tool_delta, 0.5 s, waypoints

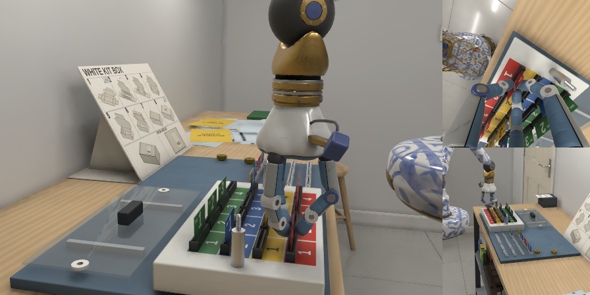R 90 205 503, 0 100 -2, -98 0 21, 8, tips 0 -13 146, 9 6 146, -9 6 146. Base. Camera 298, 0 21 98, 100 -2 0

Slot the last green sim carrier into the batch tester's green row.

R478504458499499501520t500491501i510504501m491504501 B500500500
